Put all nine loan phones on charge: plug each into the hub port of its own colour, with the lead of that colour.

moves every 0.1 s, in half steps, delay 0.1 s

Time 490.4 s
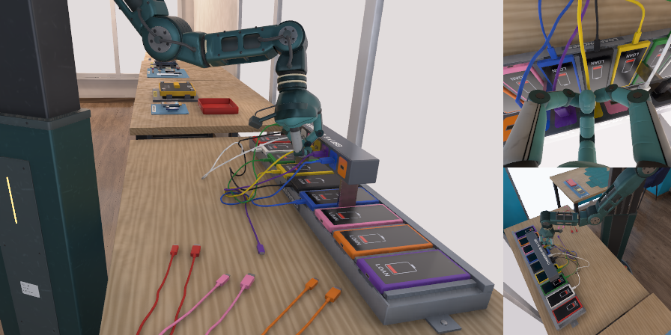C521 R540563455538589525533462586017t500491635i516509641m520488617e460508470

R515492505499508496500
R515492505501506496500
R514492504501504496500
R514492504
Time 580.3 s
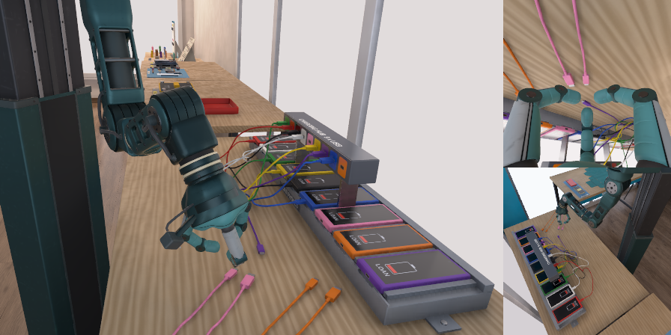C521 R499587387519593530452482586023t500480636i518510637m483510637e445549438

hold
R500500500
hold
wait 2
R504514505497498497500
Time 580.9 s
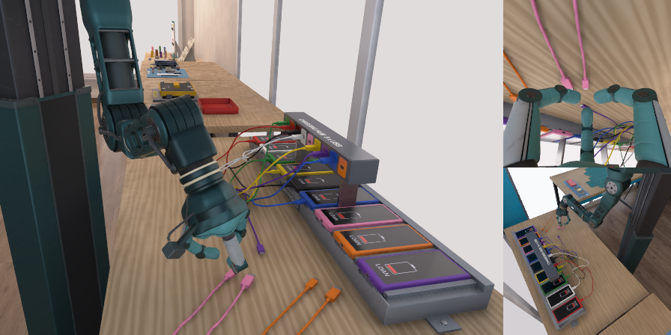C521 R499588387519593530452482586023t500480636i518510637m483510637e445549438

R508528510495496493500
R508536512495496493500
R507534508495498493500
R503530503
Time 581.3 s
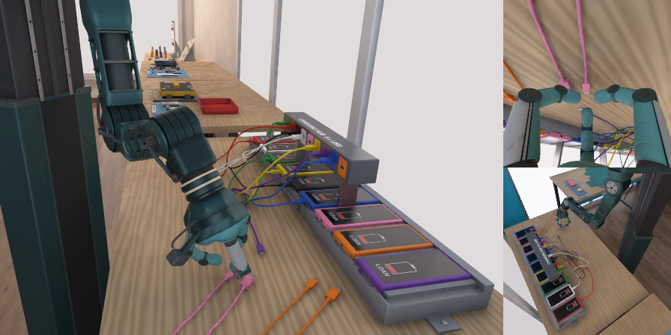C521 R500594389522593528449486585023t500480636i518510637m483510637e443551442

R501522502
R500510500
hold
R500504500t500499501
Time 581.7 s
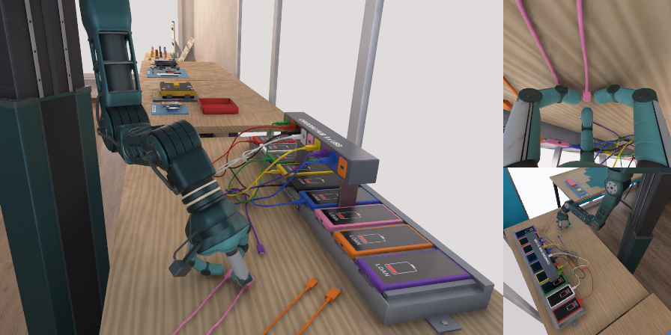C521 R501597389524593527449488585023t500481636i518510637m483510637e442551443

R500504500
hold
Rt500501501i497499500m503499500
R497506499t500504501i496497500m504497500
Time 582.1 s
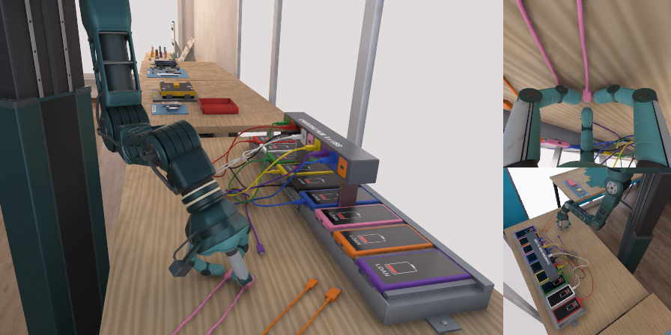C521 R501597389524593527449489585023t500481635i518510637m483510637e442551443

R497506497
Rt500503501i495497500m504497500
Rt500500501i498499500m505497500
Rt500498501i500500499
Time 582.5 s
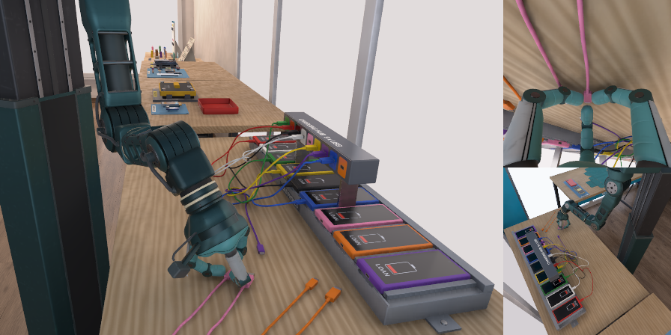C521 R500597388524593527449489585014t500485636i514508637m487507637e442551443

Rm505497500
Rm505497500
R498506501501498502500m505497500
R498506501497500503500t500501500i498499499m502499498
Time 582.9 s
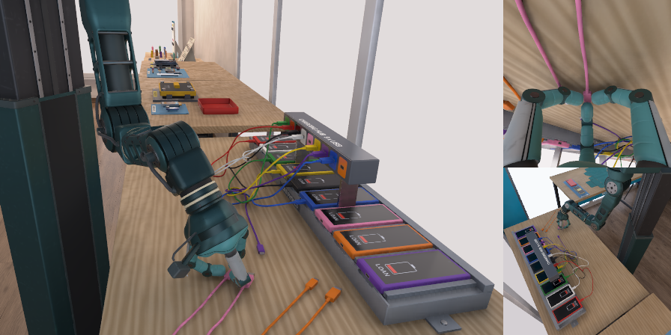C521 R500597388524593527449489585010t500485636i514508636m493504637e442551443

R499508503494500506500t500504498i493496496m505497495
R501510502488500508500t500507496i489494493m508496492
R501512502487502511500t500508496i488493492m508495493
R499512503487502511500t500508496
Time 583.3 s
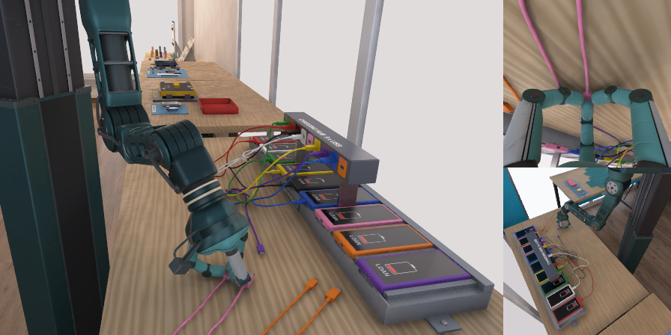C521 R500598388521596520449493586005t500486635i514508636m499501632e442551445

R499512503487502511500m503498498
R499510503
R499504503
R499498503
